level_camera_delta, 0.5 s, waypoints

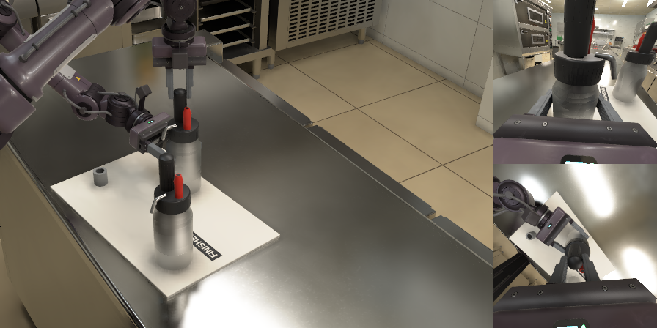R -116 767 1398, 0 100 0, 99 0 13, 27. L -108 914 1383, 77 14 -62, -63 0 -78, 76. Base. Camera 1890, 2 56 83, 100 -4 0

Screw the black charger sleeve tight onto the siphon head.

R500501500500624500490 L500501500500500500491 B500500500
